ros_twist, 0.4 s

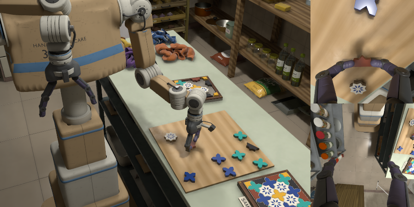R 401 -83 1239, 0 0 -100, 0 100 0, 126, tips 0 -74 146, 0 74 147. L 304 402 829, 0 0 -100, 62 -79 0, 35, tips 0 26 130, 0 -25 130. Base. Camera 1271 -207 1843, -74 34 -58, 41 91 0

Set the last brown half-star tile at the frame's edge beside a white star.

right_twist: {linear: {x: 0.000, y: 0.000, z: 0.000}, angular: {x: 0.00, y: 0.00, z: 0.00}}
right_gripper: {position: 0.126}
right_thumb: {thumb_x: 0.000, thumb_y: 0.000, thumb_z: 0.000}
right_index: {index_x: 0.000, index_y: 0.000, index_z: 0.000}
left_twist: {linear: {x: -0.046, y: 0.051, z: 0.065}, angular: {x: 0.00, y: 0.00, z: -0.36}}
left_gripper: {position: 0.020}
left_thumb: {thumb_x: 0.000, thumb_y: -0.006, thumb_z: -0.002}
left_index: {index_x: 0.000, index_y: 0.008, index_z: -0.004}
cmd_vel: {linear: {x: 0.000, y: 0.000}, angular: {z: 0.000}}
